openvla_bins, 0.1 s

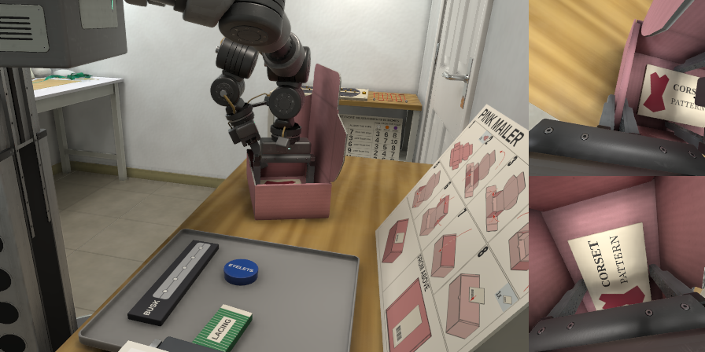R 44 31 968, -3 94 35, -99 1 -11, 110. L -5 -36 1069, 40 84 36, 11 35 -93, 9. Base. Camera 383, 3 -94 -35

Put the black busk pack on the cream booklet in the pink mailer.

129 110 121 128 128 128 254 128 128 128 128 128 128 0 128 128 128
